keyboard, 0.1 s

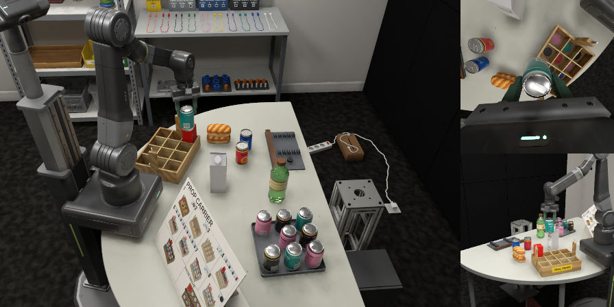R -165 894 1297, 0 100 -1, -93 0 -36, 57. Base. Camera 1184, 1 65 76, 100 -2 0

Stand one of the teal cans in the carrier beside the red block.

> a7 f13 w10 e1 x10
